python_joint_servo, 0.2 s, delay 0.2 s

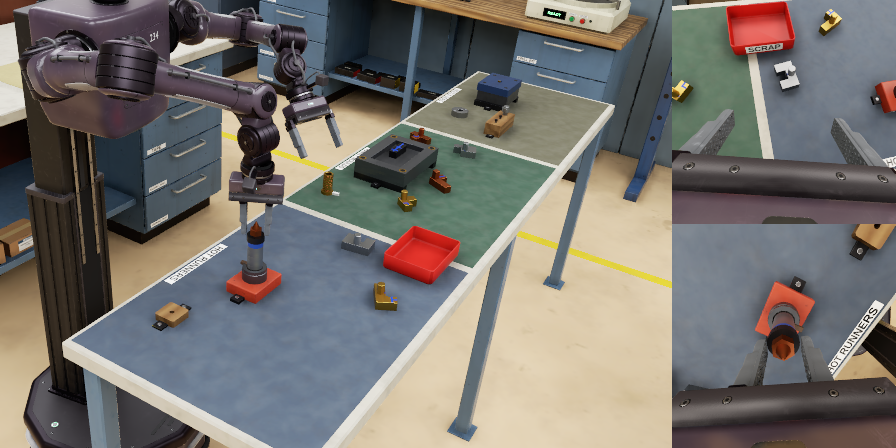R joints 111 27 -119 103 -67 13 54, 471 -113 154, 1 -1 -100, -94 -34 0, 38. L joints 23 74 -21 130 -63 -21 -78, 478 232 208, 56 -27 -78, -42 -91 1, 110. Torso joints 802. Base. Camera 1049 -1357 964, -27 83 -50, 93 35 8
right.servo_j([1.935, 0.477, -2.086, 1.798, -1.169, 0.229, 0.935])
right.gripper.move(0.038)
left.servo_j([0.398, 1.296, -0.363, 2.276, -1.105, -0.362, -1.358])
left.gripper.move(0.110)
torso.move(0.802)
base.move(0.000, 0.000, 0.000)

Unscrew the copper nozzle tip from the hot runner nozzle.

right.servo_j([1.934, 0.476, -2.085, 1.798, -1.169, 0.229, 0.935])
left.servo_j([0.387, 1.286, -0.382, 2.268, -1.098, -0.402, -1.357])
